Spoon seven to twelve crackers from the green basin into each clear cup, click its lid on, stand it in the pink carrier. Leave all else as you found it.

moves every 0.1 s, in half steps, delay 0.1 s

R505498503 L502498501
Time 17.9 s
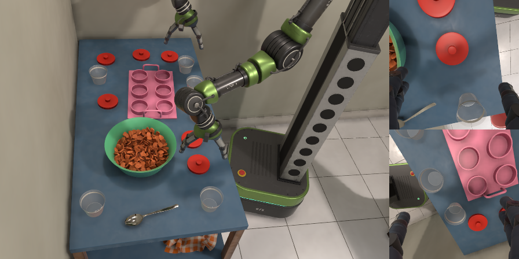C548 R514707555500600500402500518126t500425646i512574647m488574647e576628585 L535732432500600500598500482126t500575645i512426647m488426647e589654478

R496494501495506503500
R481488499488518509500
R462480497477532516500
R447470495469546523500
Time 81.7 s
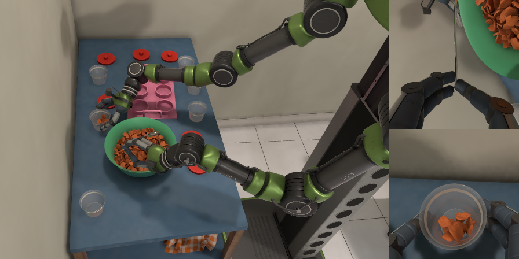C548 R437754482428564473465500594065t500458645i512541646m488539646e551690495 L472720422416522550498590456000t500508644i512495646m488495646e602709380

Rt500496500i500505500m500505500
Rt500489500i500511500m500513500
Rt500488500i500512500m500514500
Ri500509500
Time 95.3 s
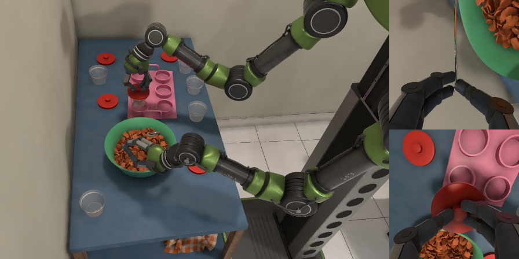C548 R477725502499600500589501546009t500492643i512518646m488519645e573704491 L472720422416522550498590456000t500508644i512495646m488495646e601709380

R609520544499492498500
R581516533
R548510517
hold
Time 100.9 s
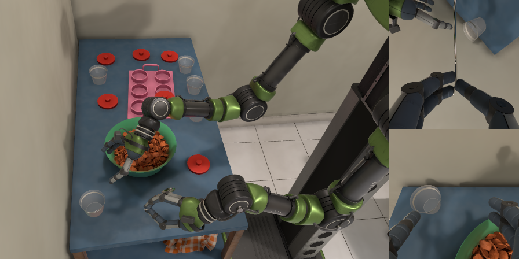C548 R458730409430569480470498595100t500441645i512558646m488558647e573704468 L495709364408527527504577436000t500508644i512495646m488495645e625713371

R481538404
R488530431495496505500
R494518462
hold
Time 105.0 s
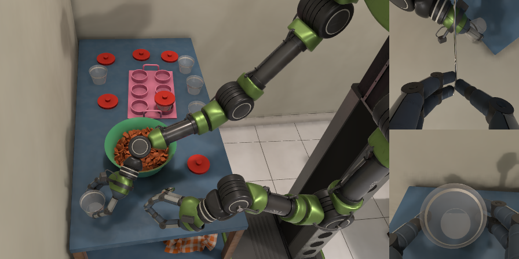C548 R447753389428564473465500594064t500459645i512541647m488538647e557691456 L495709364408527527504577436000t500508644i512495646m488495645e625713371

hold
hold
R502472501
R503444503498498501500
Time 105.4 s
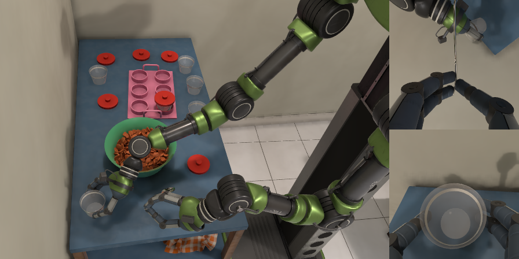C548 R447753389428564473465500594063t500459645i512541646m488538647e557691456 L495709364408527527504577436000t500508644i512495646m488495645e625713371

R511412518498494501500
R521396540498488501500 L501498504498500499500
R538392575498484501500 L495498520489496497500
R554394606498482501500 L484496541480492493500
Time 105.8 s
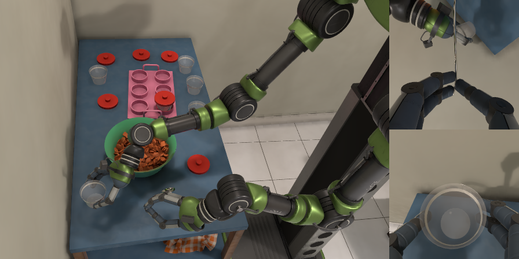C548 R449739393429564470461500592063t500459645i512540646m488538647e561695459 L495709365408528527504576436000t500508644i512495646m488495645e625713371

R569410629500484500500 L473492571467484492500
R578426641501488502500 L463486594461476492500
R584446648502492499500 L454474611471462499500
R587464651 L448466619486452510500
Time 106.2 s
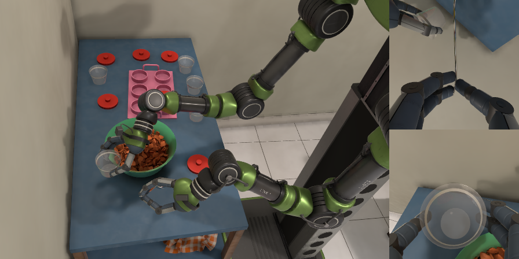C548 R460725414432563464453500588063t500459645i512540646m488538647e571703470 L489709376407536512515563424000t500508644i512495646m488495645e619713373

R589478652499502498500 L452464616496450517500
R593488650500506500500 L457470606497454519500
R595494649498508501500 L471478586496464517500
R596500648499512502500 L481486563493474512500
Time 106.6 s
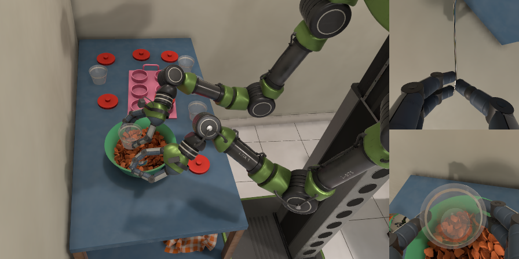C548 R476721443431564465455500589063t500459645i512540646m488538647e589711480 L480703396405526482531562428000t500508644i512495646m488495645e601708385

R596508648497516505500 L491492537
R597514644498518509500 L496496516497494503500
R592524633497520511500 L501498502
R585530620497522511500
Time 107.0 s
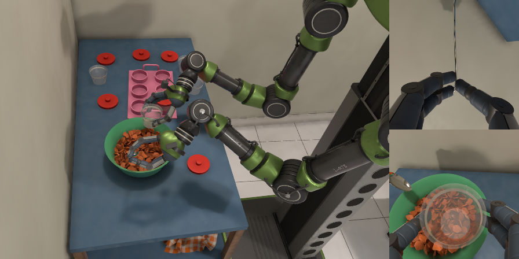C548 R490722465427561469462501592063t500459645i512540646m488538647e603713482 L478702400406523475534561428000t500509644i512495646m488495645e598706389

R568532594499520511500
R551528569498516509500
R528518538
hold
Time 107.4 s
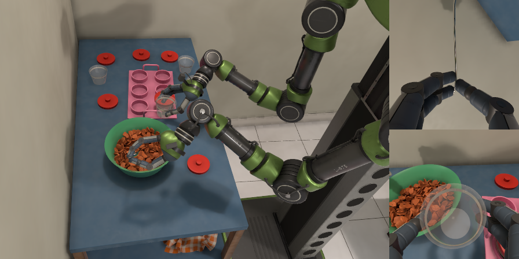C548 R501727481421556476472500596063t500459645i512540646m488538647e617713479 L479702400406523475534561428000t500509644i512495646m488495645e598706389

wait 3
R504498499
hold
hold
L503498497
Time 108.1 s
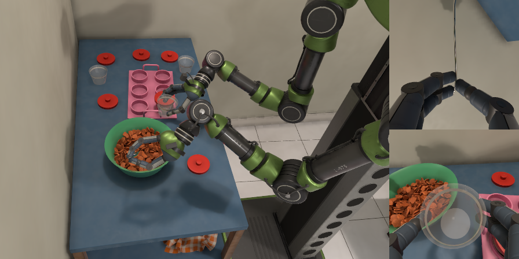C548 R501728482420556477473500596063t500459645i512540646m488538647e619713478 L478702400406523475534561428000t500509644i512495646m488495645e598706389

R503498497
hold
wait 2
L503534487511498503500t500476486m500524485
L504570476522494507500
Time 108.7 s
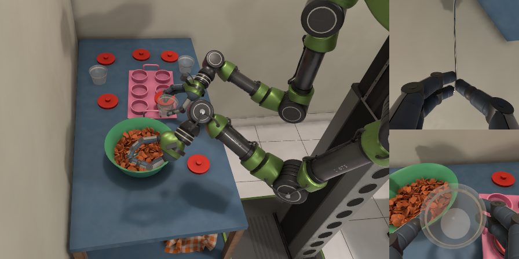C548 R502728482420556477473500596063t500459645i512540646m488538647e619713478 L479702400406523475534561428000t500508644i512495646m488495645e598706389

L506612467533492508500
L504626468536492509500
L498604492520496505500
L491570521502500501500
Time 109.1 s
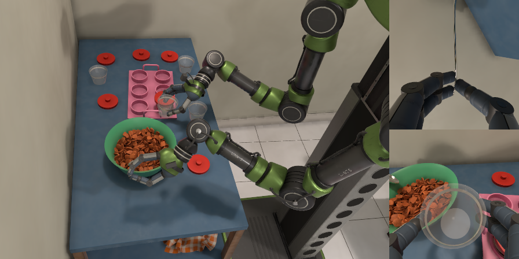C548 R502728482420556477473500596063t500459645i512540646m488538647e619713478 L479722395406522475533575442000t500508644i512495646m488495645e603709384

L485540545489504497500
L485530554486504495500
L485528554493502498500
L490532550502500499500
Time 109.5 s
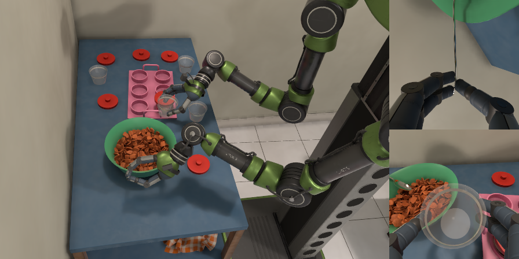C548 R501728482420556477473500596063t500459645i512540646m488538647e619713478 L476728402406523475533571438000t500508644i512495646m488495645e600707387

L493534545511498501500
L496534540517496504500
L498528532522496505500
L502522522524496506500
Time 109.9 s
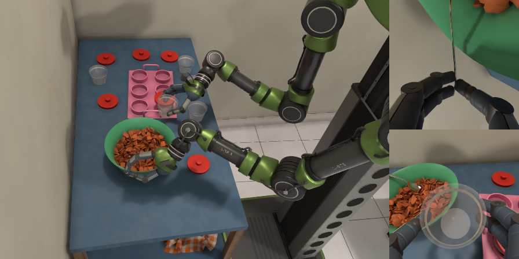C548 R502728482420556477473500596063t500459645i512540646m488538647e619713478 L474734410406523475533575443000t500508644i512494646m488495645e596705391

L507512511527496508500
L512506499531494508500
L516502490537492509500
L518502483542490512500
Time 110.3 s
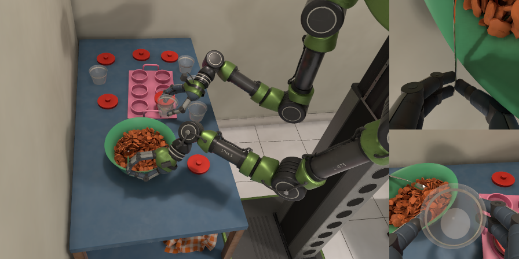C548 R501728482420556477473500596063t500459645i512540646m488538647e619713478 L475736412406522476531584456000t500508644i512495646m488495645e597705391

L520504480545490513500
L520504482545494513500
L516488490533506508500
L510468499520520505500
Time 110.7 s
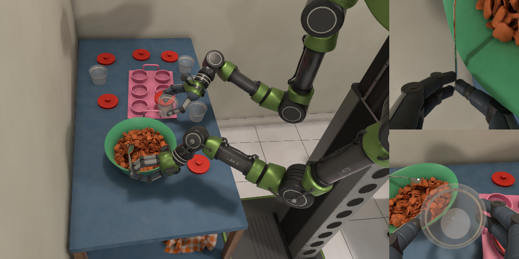C548 R502728482420556477473500596063t500459645i512540646m488538647e619713478 L478737409405522477526594481000t500508644i512495646m488495645e602708387

L502452508507536502500
L496446509499546502500
L492456508497558503500
L487468505497566505500
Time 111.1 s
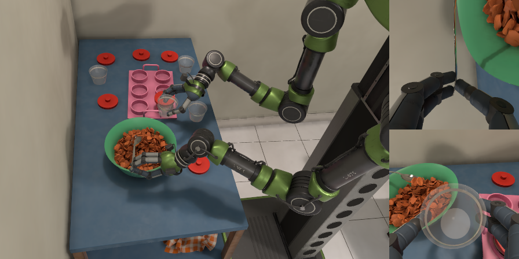C548 R502728482420556477473500596063t500459645i512540646m488538647e619713478 L478730411402521497521596480000t500508644i512495646m488495645e607710382

L483482506499570504500
L482488511500570506500
L488490516500560506500
L494492516499548504500
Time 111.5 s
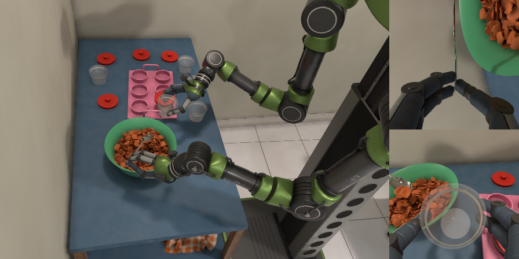C548 R502728482420556477473500596063t500459645i512540646m488538647e619713478 L475727413408519535510596473000t500508644i512495646m488495645e608711378

L499494511499530502500
hold
hold
hold
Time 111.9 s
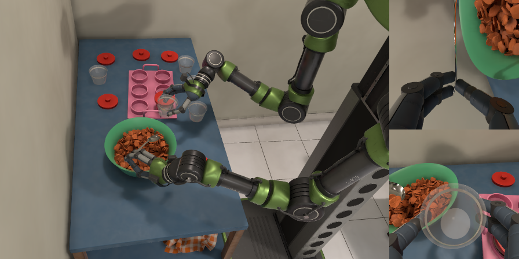C548 R501728482420556477473500596063t500459645i512540646m488538647e619713478 L475726415416518550503596471000t500508644i512495646m488495645e605710377

hold
hold
hold
hold
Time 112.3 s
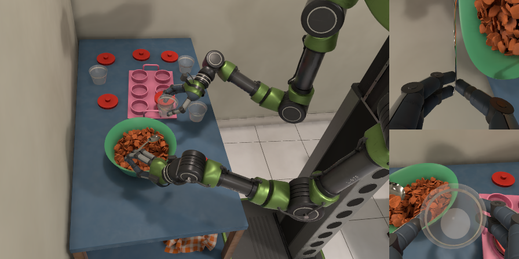C548 R502728482420556477473500596063t500459645i512540646m488538647e619713478 L475726415416518550503596471000t500508644i512495646m488495645e605710377

hold
hold
hold
hold
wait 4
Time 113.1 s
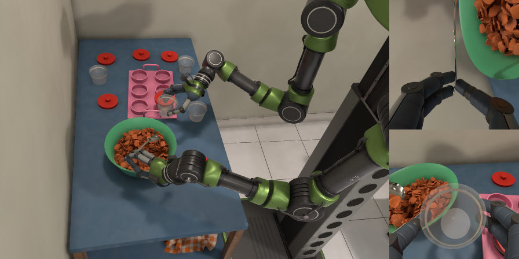C548 R502728482420556477473500596063t500459645i512540646m488538647e619713478 L475726415416518550503596471000t500508644i512495646m488495645e605710377

hold
hold
hold
hold
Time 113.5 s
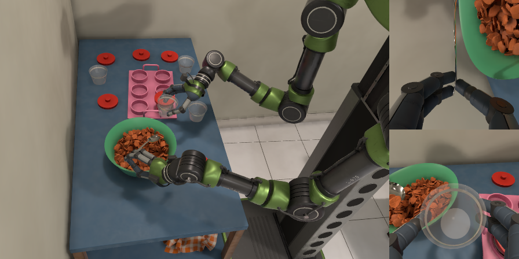C548 R502728482420556477473500596063t500459645i512540646m488538647e619713478 L475726415416518550503596471000t500508644i512495646m488495645e605710377

hold
hold
hold
hold
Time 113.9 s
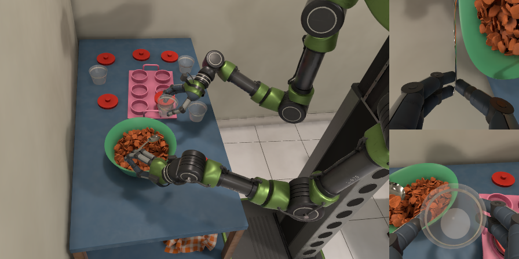C548 R502728482420556477473500596063t500459645i512540646m488538647e619713478 L475726415416518550503596471000t500508644i512495646m488495645e605710377

hold
hold
hold
hold
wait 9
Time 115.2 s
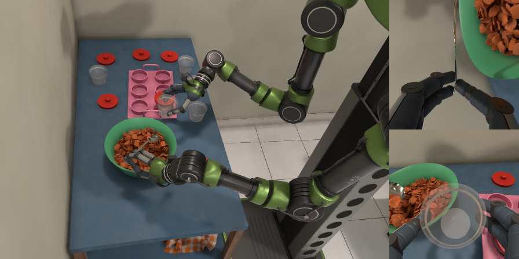C548 R502728482420556477473500596063t500459645i512540646m488538647e619713478 L475726415416518550503596471000t500508644i512495646m488495645e605710377

hold
hold
hold
hold
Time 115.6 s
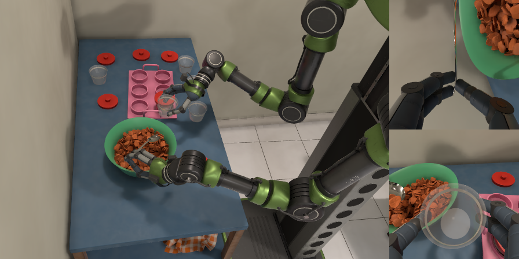C548 R502728482420556477473500596063t500459645i512540646m488538647e619713478 L475726415416518550503596471000t500508644i512495646m488495645e605710377

hold
L492478500499500498500
R501500496 L482454501499500496500
R490500478 L467422500496500493500
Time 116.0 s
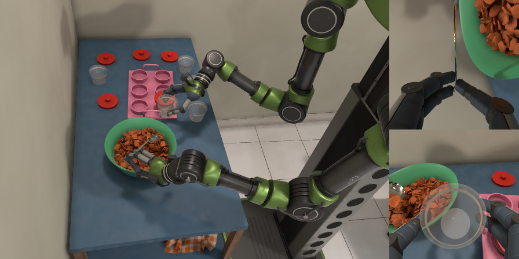C548 R502728482420556477473500596063t500459645i512540646m488538647e619713478 L474725415416519550504596471000t500508644i512495646m488495645e605710377

R476502455 L461406502496500491500
R461502430 L465396515492500492500
R453502415 L476400533488502495500
R456500417 L501422558482504503500
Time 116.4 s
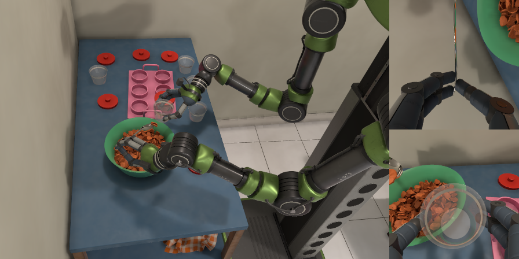C548 R497729474420556477473500596063t500459645i512540646m488538647e618713479 L468710417417524550508594468000t500508644i512495646m488495645e595706379

R463500431 L522444577478506510500
R478500456 L529458581464510520500
L525458578452514529500
L520456577441518534500
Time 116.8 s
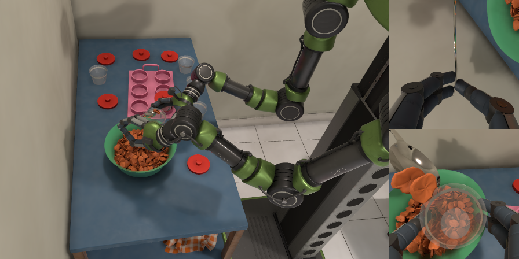C548 R491729463420556477473500596063t500459645i512540646m488538647e615713480 L470699430417527549498586449000t500508644i512495646m488495645e591704386

L521454581435520537500
L527450588430522541500
L532448593429522543500
L540452599427522544500
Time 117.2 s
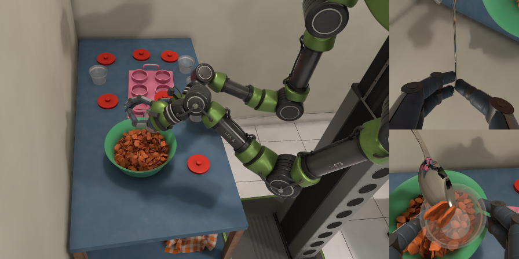C548 R491729463420556477473500596063t500459645i512540646m488538647e615713480 L473693443417528548477562425000t500508644i512495646m488495645e592703392

L545460602428522541500
L548470599432522540500
L548478591437520537500
L542488574450516530500
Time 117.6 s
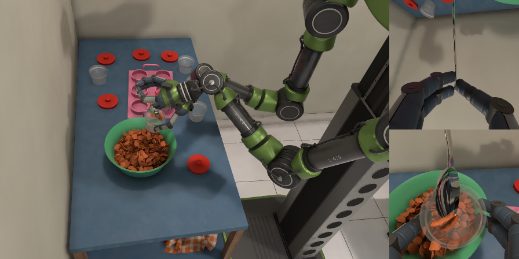C548 R491729463420556477473500596063t500459645i512540646m488538647e615713480 L480686460417529547457519412000t500508644i512495646m488495645e595702399

L533494554462512522500
L520498530479508514500
L509494510491502506500
L494474483509498496500
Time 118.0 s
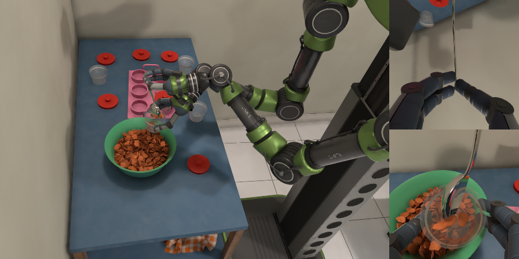C548 R491729463420556477473500596063t500459645i512540646m488538647e615713480 L484686469416529547450494414000t500508644i512495646m488495645e598702403

R504498501 L478452456526492487500t500476487i500523486m500524486
R512498513 L454436411543488476500
R520496530 L433442371556482469500
R529496546 L416478336559480466500
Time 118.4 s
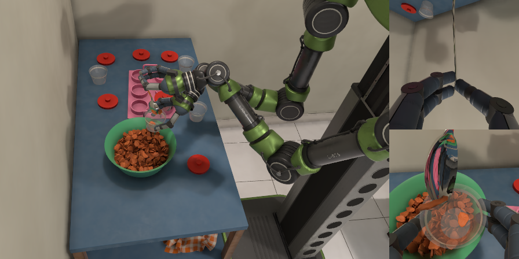C548 R492729464420556477473500596063t500459645i512540646m488538647e615713480 L480678461416528547454512412000t500508644i512495646m488495645e595701402

R535494557 L408524319556478471500
R539494564 L412568329546476480500
R541494564 L421596347536474487500
R535496557 L430608367529472492500
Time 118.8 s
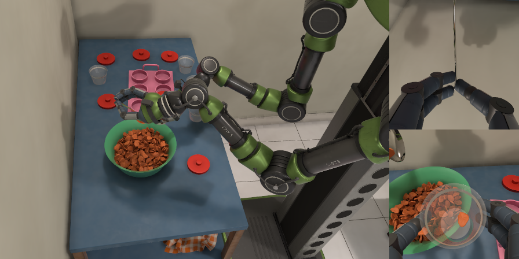C548 R497728474420556477472500596063t500459645i512540646m488538647e618713479 L464683432415527545470545416000t500508644i512495646m488495645e587701392

R528496544 L435618378527472493500
R518498528 L443630391531474492500
L453640407536478488500
L467642430538482488500
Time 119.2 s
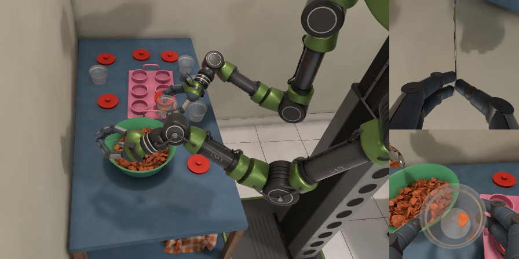C548 R501728482420556477472500596063t500459645i512540646m488538647e619713478 L453703412410523536485560422000t500508644i512495646m488495645e587702384

L483634457536488487500
L497598497519494493500
L509560529500500500500
L517534551486502504500
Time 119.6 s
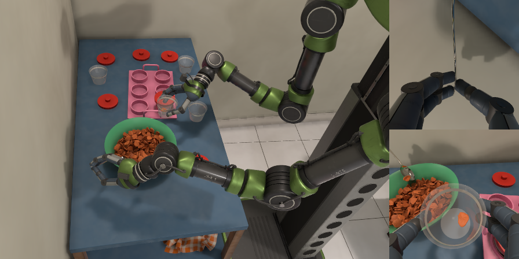C548 R501728482420556477473500596063t500459645i512540646m488538647e619713478 L450724405409522534493574433000t500508644i512495646m488495645e587702381

L519526557485502504500
L520528555492502502500
L521530548500500500500
L521532542510498497500
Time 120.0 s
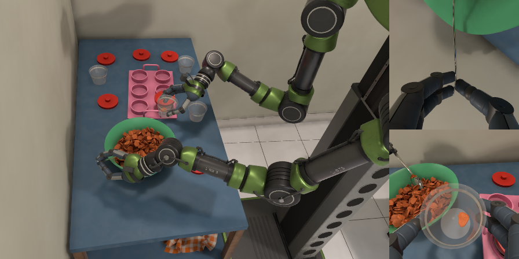C548 R501728482420556477473500596063t500459645i512540646m488538647e619713478 L453729415409523534491569428000t500508644i512495646m488495646e588703384

L519532534517496494500
L517526527521496493500
L515520517525496492500
L512512505529494491500
